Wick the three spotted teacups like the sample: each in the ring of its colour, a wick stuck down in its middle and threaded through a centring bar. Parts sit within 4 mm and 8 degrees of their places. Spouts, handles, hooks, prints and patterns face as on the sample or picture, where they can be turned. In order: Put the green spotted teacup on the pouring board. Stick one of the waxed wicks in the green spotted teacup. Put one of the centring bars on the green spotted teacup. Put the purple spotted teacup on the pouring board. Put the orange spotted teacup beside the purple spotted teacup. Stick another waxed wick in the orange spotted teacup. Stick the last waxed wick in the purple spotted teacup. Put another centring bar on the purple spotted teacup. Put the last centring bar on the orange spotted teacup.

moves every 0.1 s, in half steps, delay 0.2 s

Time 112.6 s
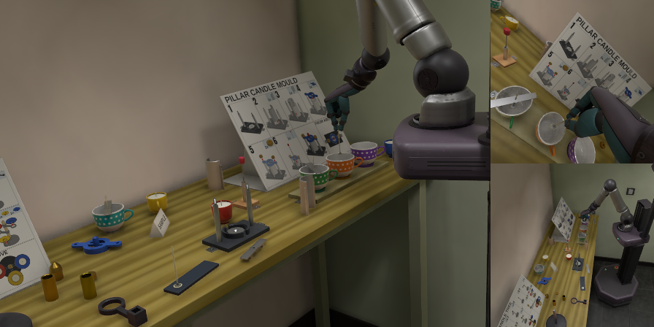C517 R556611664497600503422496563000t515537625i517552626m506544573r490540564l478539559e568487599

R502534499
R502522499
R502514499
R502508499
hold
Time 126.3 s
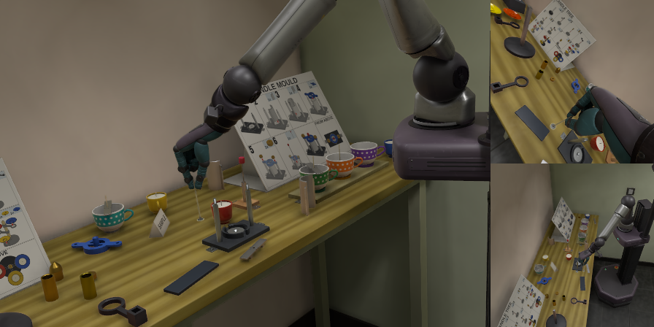C517 R463599541495600501406495534000t515540625i516554626m506544572r490540564l479539558e556490538

R596476621501514497500e568460543
R598482622499512498500
R598486622500512500500
R596490623500512500500
R598492622500514500500
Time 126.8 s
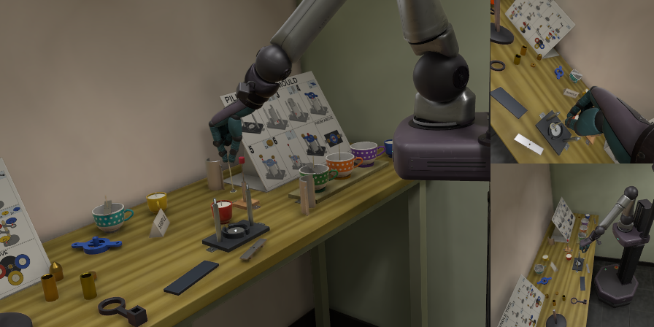C517 R481594564496600502409495542000t515540625i516554626m506544572r490540564l479539558e570481547

R598496622500514500500e549482530
R599498624500514500500e544484526
R598498622500512500500e540488526
R598500622499512498500
R598500622500514500500
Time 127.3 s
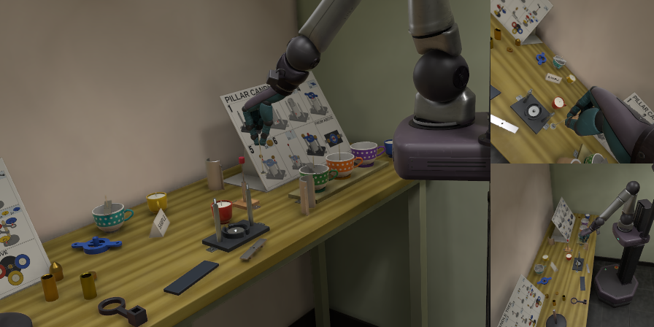C517 R500593588495600502413495550000t515540625i516554626m506544572r490540564l479539558e581477553

R599500624500514500500e530492540
R598500622502514499500e525494541
R596498623502512499500
R596498623502512499500
R596500623500512500500
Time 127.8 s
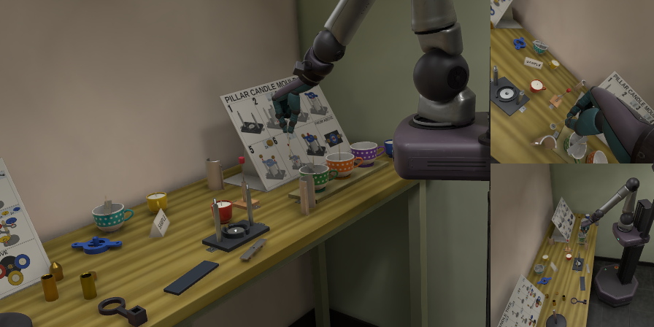C517 R518593612496600503418495557000t515540625i516554626m506544572r490540564l479539558e587475560

R598500622500514500500
R596500623500514500500
R596498623500514500500
R598500622502514499500
R598500622502514499500e415530560
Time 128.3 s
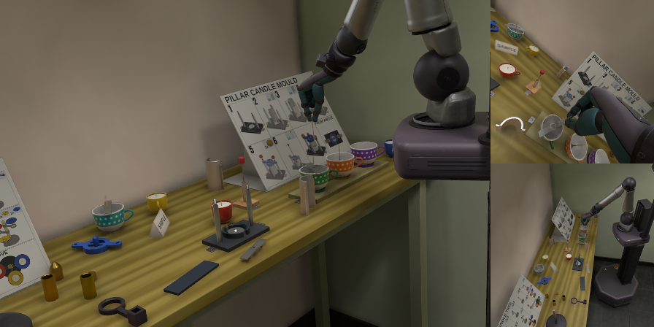C517 R537593635496600503423495564000t515540625i516554626m506544572r490540564l479539558e583475565

R598502622502514499500
R598504622500512500500
R596508623500512500500
R598514622500512500500
R595522619500514500500e458560623
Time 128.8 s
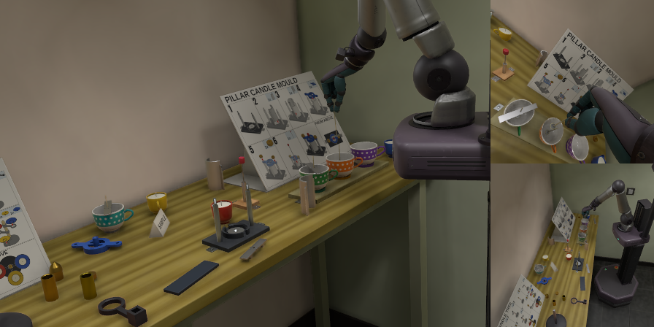C517 R555593659497600504429495570000t515540625i516554626m506544572r490540564l479539558e568481577

R593536616500514500500e468568628
R587552610500512500500e478576631
R572578589500510500500e487582627
R554598565503508501500e491582615
R533602538501504502500e492574592
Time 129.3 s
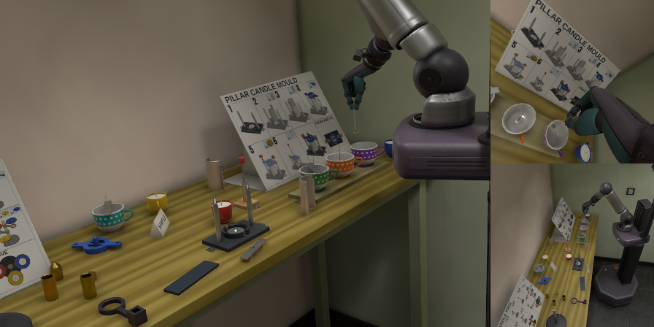C517 R573600682497600503435496576000t515540625i516554626m506544572r490540564l479539558e560492601

R517592518
R508572504
R504552499
R502536496
R501524497
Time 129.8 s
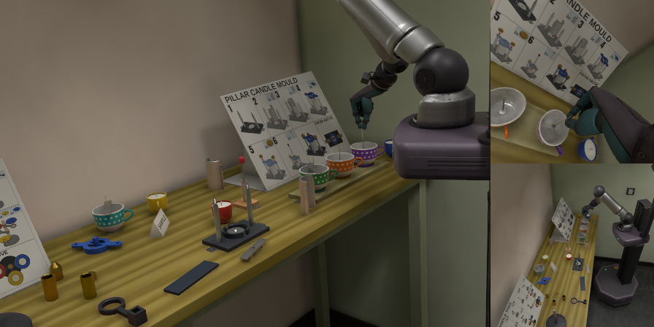C517 R578617689497600503437495577000t515540625i516554626m506544572r490540564l479539558e559506619

R501514497
R502508499
R503504498
hold
hold
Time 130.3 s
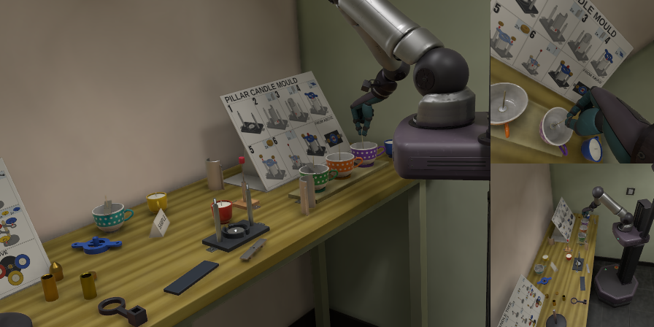C517 R578622689497600504437495578000t515540625i516554626m506544572r490540564l479539558e558509622

hold
hold
hold
R501498497
R499498496
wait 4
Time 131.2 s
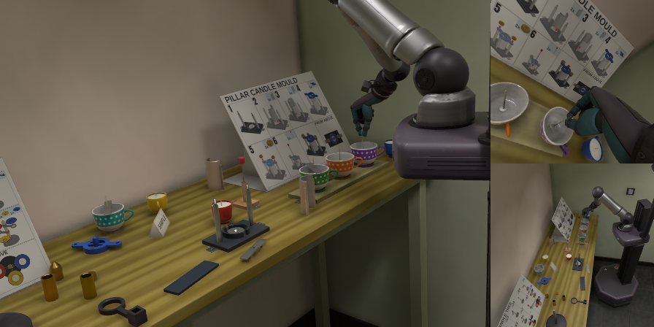C517 R578622688497600504437495578000t515540625i516554626m506544572r490540564l479539558e558509622

R502504496
R503510498
R503514498
R503514498
R502512499
R501510497
hold
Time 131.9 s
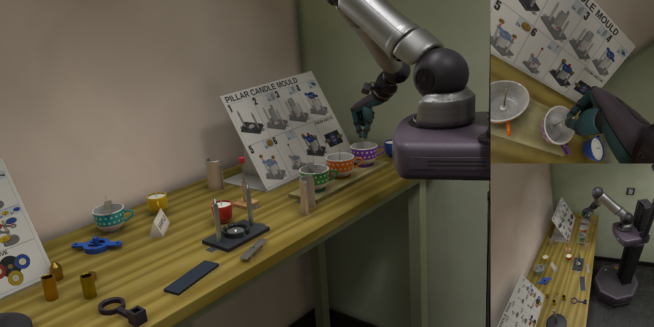C517 R578624688497600504437495578000t515540625i516554626m506544572r490540564l479539558e558511623

hold
hold
hold
Rt500501500i500499500
Rt500499500i500501500
Rt500497500i500502500
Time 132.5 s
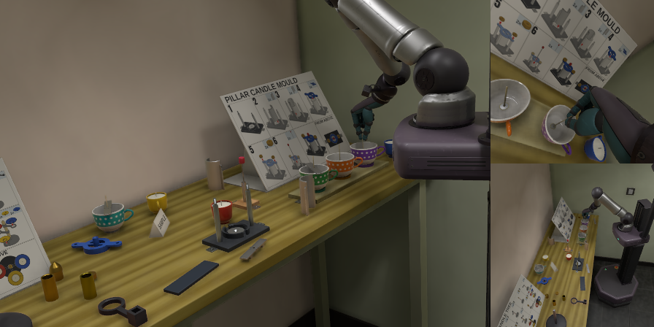C517 R578625688497600504437495578000t515540625i516554626m506544572r490540564l479539558e558512623

Rt500495500i499505500
Rt500491499i498513499m500500501r500500501
Rl500500501
Rt500496500i499507499m500500501
Ri500502500m500500501r500500501
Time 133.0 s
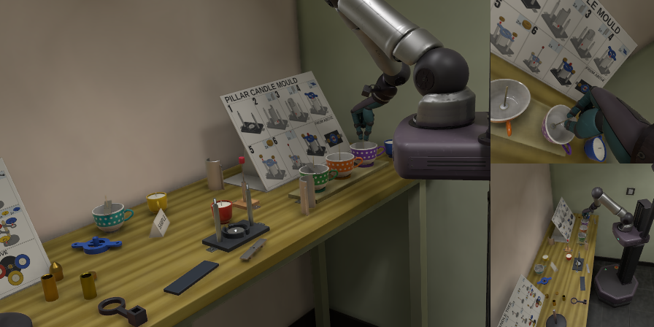C517 R578625688497600504437495578001t515534625i516557627m506544572r490540565l479539558e558512623

Rt500501500i500499500
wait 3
R502488499
R502476499
R503454498
R502440496
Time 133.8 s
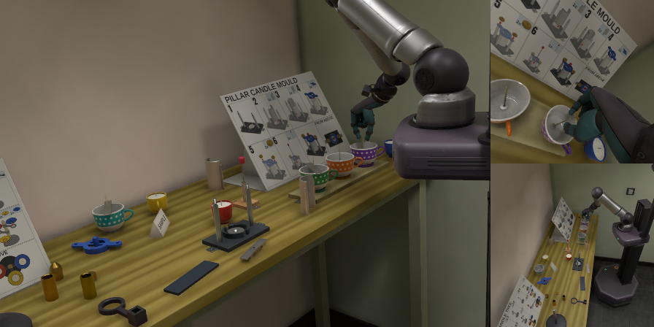C517 R578624688497600504437495578008t515531624i515563625m506544574r490540566l479539559e558511623

R502440496
R501452497
R502472499
hold
R502494499
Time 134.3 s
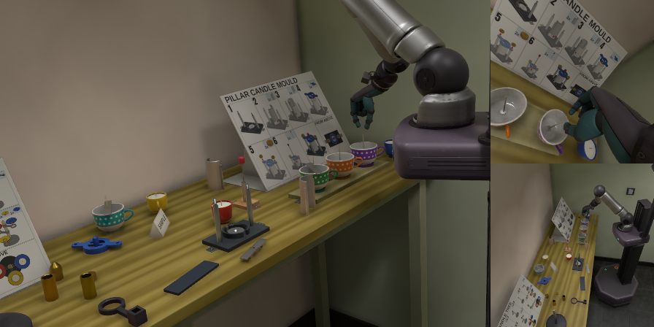C517 R578615688497600504437495578008t515531624i515563625m506544574r490540566l479539559e559505618

hold
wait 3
Rt500496501i500506501m500500504
Rt500483503i499520503m499505523
Rt500468501i505532501m497528544
Rt501465498i505532498m499555543
